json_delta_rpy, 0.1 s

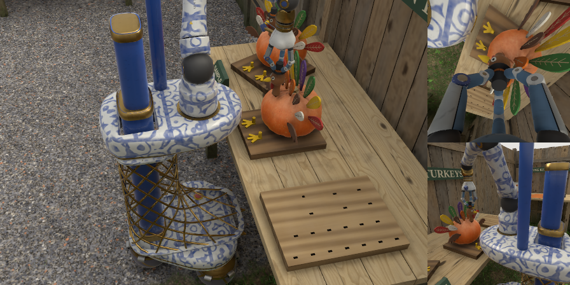R 353 -2 325, -1 1 -100, 100 0 -1, 22, tips 0 -18 146, 17 10 146, -18 10 146. Base. Camera -174 -1303 1230, 16 72 -68, 98 -21 0

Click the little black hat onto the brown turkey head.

{"arm": {"position": {"x": -0.1, "y": 0.0, "z": -2.2}, "grip": 0.05}}
